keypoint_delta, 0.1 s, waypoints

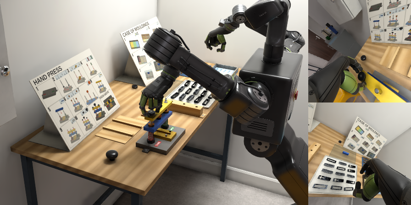R 299 595 1808, -1 100 0, -70 0 71, 15, tips 17 26 106, 17 68 108, 7 44 74, -10 40 66, -21 39 60. L 6 674 1328, -1 100 0, 82 1 57, 35, tips 15 -22 124, 23 -72 125, 6 -72 125, -10 -40 66, -21 -39 60. Base. Camera 828, 1 43 90, 100 -2 0

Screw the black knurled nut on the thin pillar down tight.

R500500500498500504504500497t500500501i500500500m500500500r500500500l500500500 L501500502494500494504500501t500495500i500504500m500505500r500500499l500500500 B500500500
